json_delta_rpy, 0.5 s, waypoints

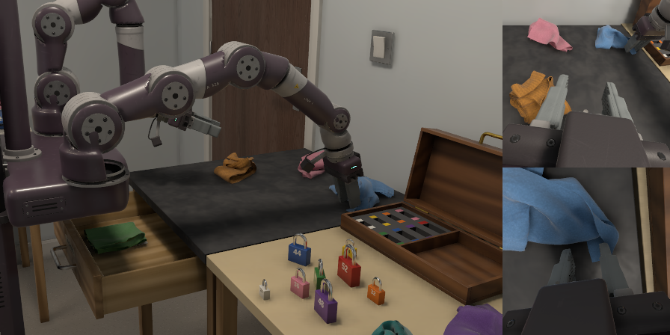R 673 -216 847, 30 0 -95, 0 -100 0, 35. L 436 73 983, 86 -35 -37, -37 -93 0, 46. Base. Camera -171 -1282 1363, 45 84 -31, 89 -46 2

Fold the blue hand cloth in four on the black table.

{"right": {"position": {"x": 0.7, "y": -11.6, "z": -12.0}, "rotation": {"roll": 0.0, "pitch": -0.1, "yaw": 0.0}}, "left": {"position": {"x": -0.1, "y": 0.0, "z": 0.1}, "rotation": {"roll": 0.0, "pitch": 0.2, "yaw": 0.0}}}
